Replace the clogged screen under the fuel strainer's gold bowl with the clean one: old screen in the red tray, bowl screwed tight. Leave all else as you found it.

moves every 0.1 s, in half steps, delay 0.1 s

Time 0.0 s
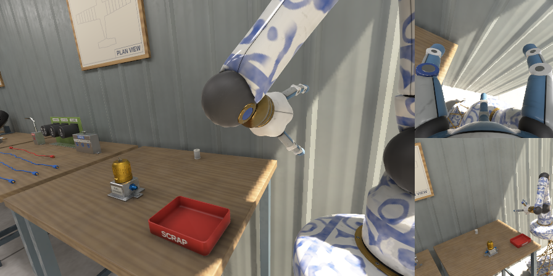C514 R544522370558528577580496441142t500418647i571541647m429541647e567451323

hold
R499500502t500506500i495497500m505497500
R496500502t500512500i490494500m510494500
R494500501i490494500m510494500
Rt500509499i491495499m509495499
Rt500506500i491495500m509495500
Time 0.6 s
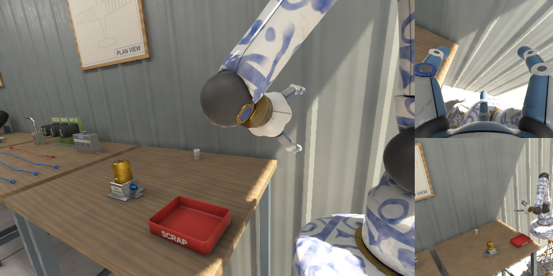C514 R543522370558528577580496441127t500429647i562536647m438536647e566451323

Rt500505500i492495500m508495500
Rt500506500i496498500m504498500
R500498500t500507500i497498500m503498500
R500490500t500504501i489494500m511494500e502490501
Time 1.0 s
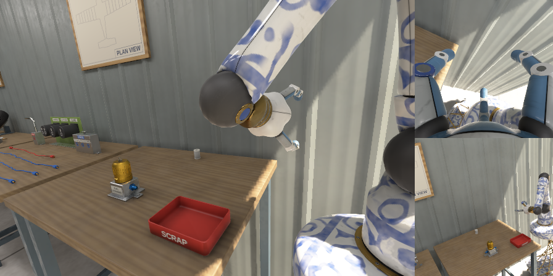C514 R543522370558528577580496441108t500436647i553530647m447530647e566451323

R500476500t500497500i499499500m501499500e500476500
R502460501t500501500e501462498
R500448500e506456499
R500448500i502501500m498501500e507456500
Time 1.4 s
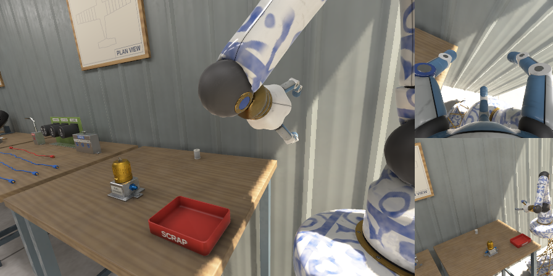C514 R543518370558528577580496441101t500438647i549528647m451528647e567446323

R500454500e503458502
R500458500e500458500
R500460500e498458499
R500458500e500458500
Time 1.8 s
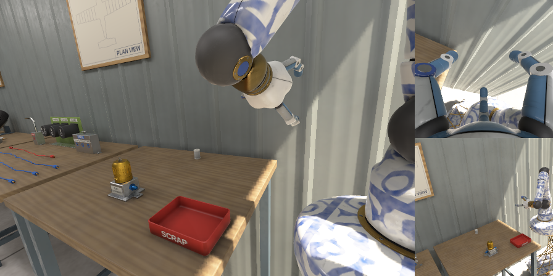C514 R543508370558528577580496441102t500441647i551529647m449529647e568437323

R502460501e499458502
R500470500e490460501
R500486500e488474500
hold
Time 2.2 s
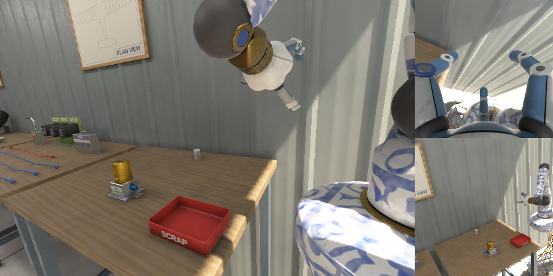C514 R543500370558528577580496441102t500441647i551529647m449529647e567429323

hold
hold
hold
B500500501
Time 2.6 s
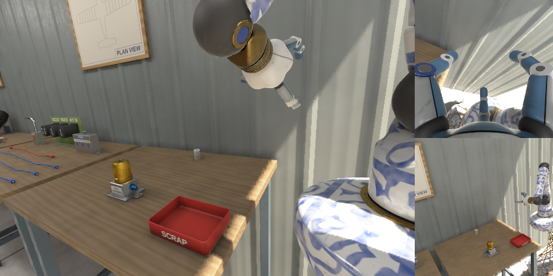C514 R543499370558528577580496441102t500441647i551529647m449529647e566428323

B504498509
B511494524
B518490542
B524487556
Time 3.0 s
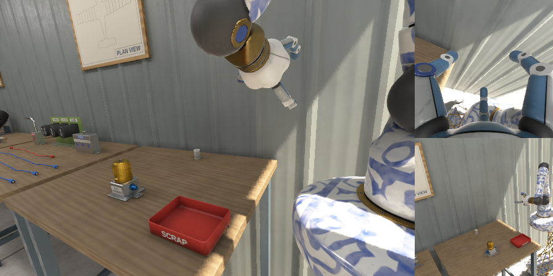C514 R540499371554528579583496444102t500441647i551529647m449529647e565428324

B529485566
B532484571
B531485569
B527486563
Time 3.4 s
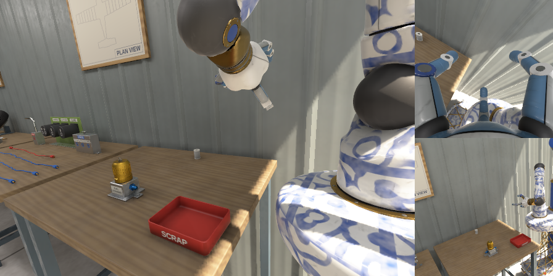C514 R526499374538528588592496461102t500441647i551529647m449529647e560428332

B522489552
B516491538
B509495520
hold
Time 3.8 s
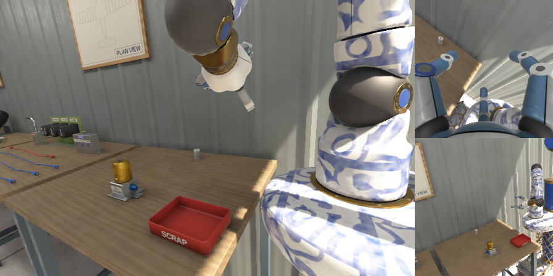C514 R516499373526528592597496474102t500441647i551529647m449529647e555428337

hold
hold
hold
hold
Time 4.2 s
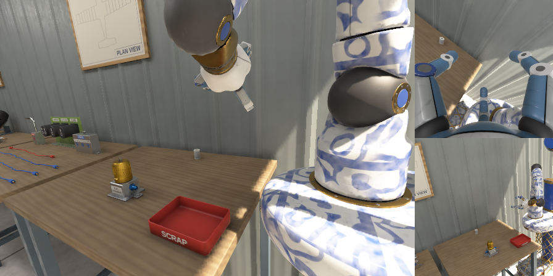C514 R516499373526528593597496474102t500441647i551529647m449529647e554428337

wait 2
R500500500501502503500
R498502499500504507500
R497504498500508512500
R494506498500512519500
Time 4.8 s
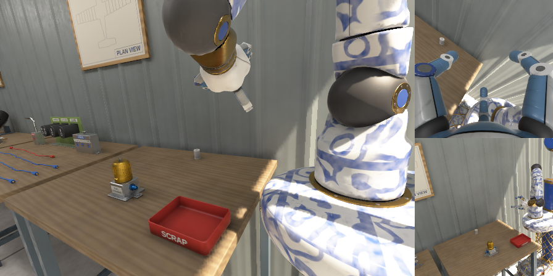C514 R516500373527529592596499472102t500441647i551529647m449529647e554428337

R492508497501518527500
R491512496503522533500
R489514495504528538500
R484516495504532545500
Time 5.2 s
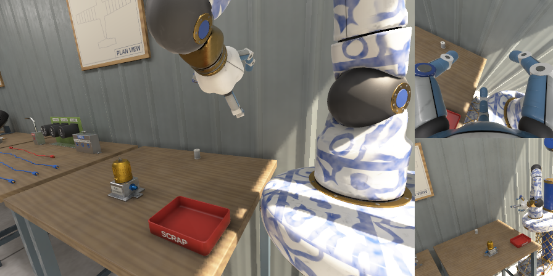C514 R514502372533534588590519460102t500441647i551529647m449529647e552428337

R482518495508538550500
R480520494510542554500
R476522494512548558500
R473522494516554563500
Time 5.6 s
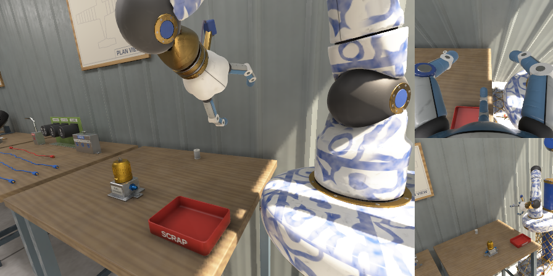C514 R510506371542543580562550440102t500441647i551529647m449529647e546430336

R467524495518560567500
R463526495523564567500e462514507
R460528495526570567500
R453528498529576569500
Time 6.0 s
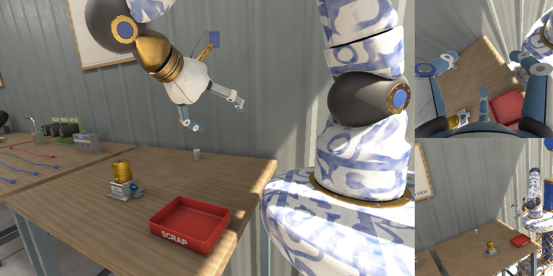C514 R504512369552555566502576435102t500441647i551529647m449529647e538432336

R450528501532580568500
R446528503535586568500e459518512
R441528507537590565500e457520518
R439528510538594563500e459522516
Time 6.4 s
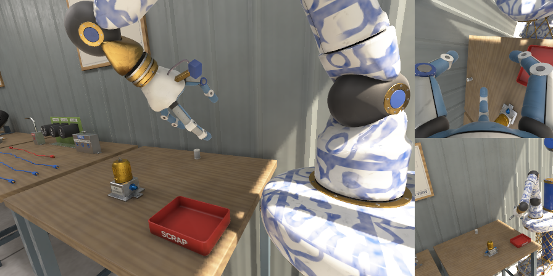C514 R493518368556568547435571474102t500441647i551529647m449529647e529436337

R436528513540598559500e460524514
R434526517539602557500e460526517
R431526522539602554500e463528521
R429524525538604548500e464528522
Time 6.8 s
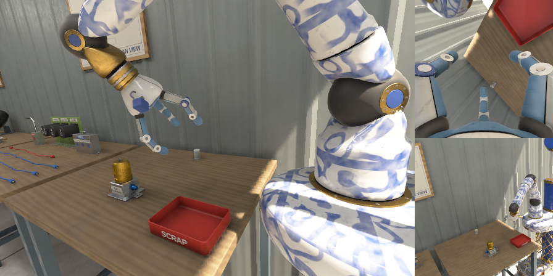C514 R479524371552580529419536547102t500441647i551529647m449529647e520442340

R428522530537606546500e463528524
R429520532535606542500e468528524
R430520533531604540500e470528524
R431518536531604537500e472530525
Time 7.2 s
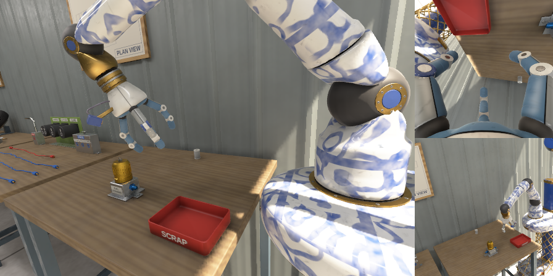C514 R463529376542590514472498596102t500441647i551529647m449529647e512448345

R434514538526602534500e474528526
R438512541523598531500e476528525
R441512540520594528500e479528525
R444512538517588525500e481528526
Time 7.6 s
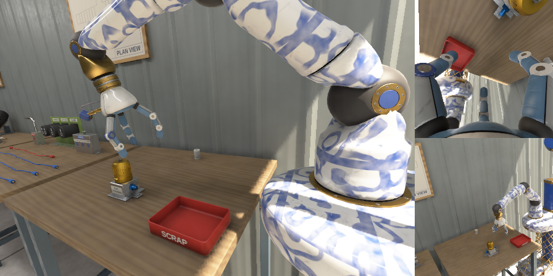C514 R449532384528596505545482588102t500441647i551529647m449529647e506455351

R449510538514586523500e484526525
R453506536510580521500e486524522
R457504534510572518500e487522520
R460506531508566517500
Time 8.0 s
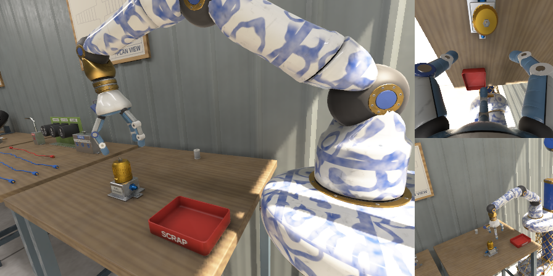C514 R438534391515599501588486545102t500441647i551529647m449529647e501461356

R466506530505560515500
R472502525503552514500
R476502522502546511500
R479502517501538510500
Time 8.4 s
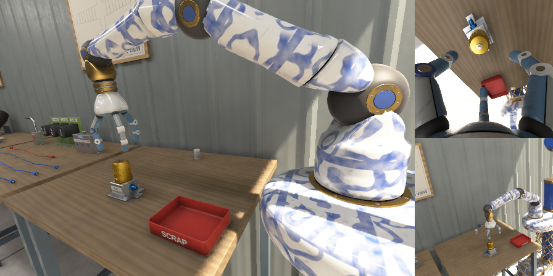C514 R431534397505600500600495504102t500441647i551529647m449529647e499466359

R483502515500530507500
R488500511501522506500
R491500506501514506500
R495500504501508503500
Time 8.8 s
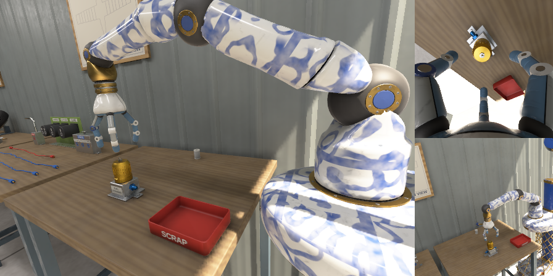C514 R427535400501600500599499484102t500441647i551529647m449529647e498468361

hold
R500500500
hold
hold
R501506503500506500500t500505500i497498500m503498500
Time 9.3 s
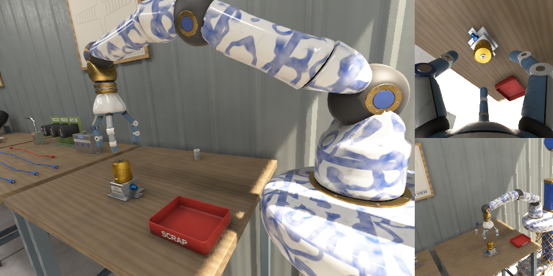C514 R427535400500600500598500482102t500441647i551529647m449529647e498469362

R499514504500512500500i496498500m504498500
R498526506500520500500
R500536507500524500500t500502500i496498500m504498500
R500552507500524500500i496498500m504498500
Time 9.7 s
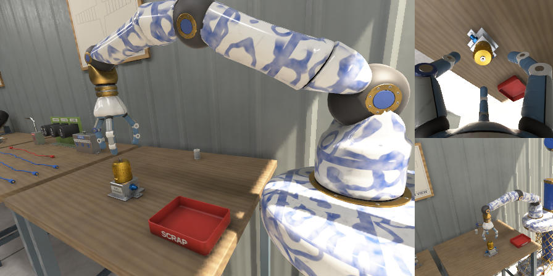C514 R427538401500600500596500474095t500445647i548528647m452528647e497470362

R500564507500520500500t500501500i496498500m504498500
R499564504500514500500t500502500i496498500m504498500
R501552503t500503500i496498500m504498500
R501536498t500504500i496498500m504498500
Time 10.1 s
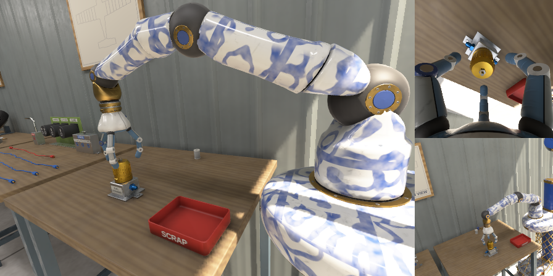C514 R427550403500600500592500460088t500446647i544525647m456525647e495474362

R501522498t500504500i496498500m504498500
R500510500t500505500i496497500m504497500
Rt500505500i496497500m504497500
Rt500505500i496497500m504497500
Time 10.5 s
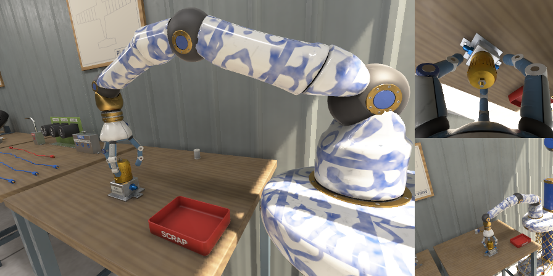C514 R427555402500600500591500460078t500451647i540523647m460523647e494476362

Rt500505500i495498500m505498500
Rt500505500i495498500m505498500
Rt500505500i495497500m505497500
Rt500505500i495497500m505497500
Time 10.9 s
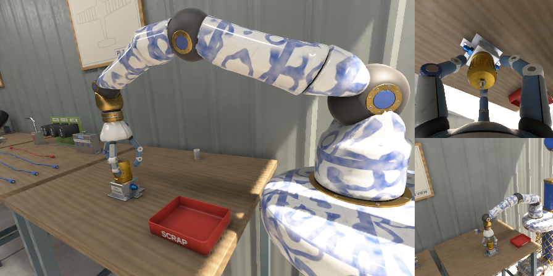C514 R427555403500600500591500460066t500457647i535520647m465520647e494476362

Rt500505500i495497500m505497500
Rt500506500i495497500m501500500
Rt500506500i495497500
Rt500506500i495497500
